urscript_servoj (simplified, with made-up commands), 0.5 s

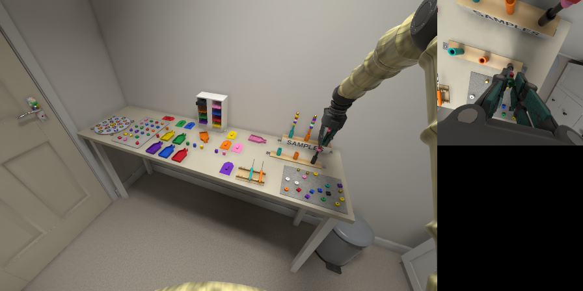R joints 131 7 -11 79 5 -52 -2, 872 -397 962, 0 0 -100, -24 -97 0, 14. Torso joints 595. Camera 136 11 1456, 78 11 -62, 14 -99 0
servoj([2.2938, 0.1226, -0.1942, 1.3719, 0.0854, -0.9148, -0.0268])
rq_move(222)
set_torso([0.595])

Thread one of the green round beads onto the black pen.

servoj([2.2724, 0.1264, -0.1900, 1.3742, 0.0867, -0.8916, -0.0279])
rq_move(190)
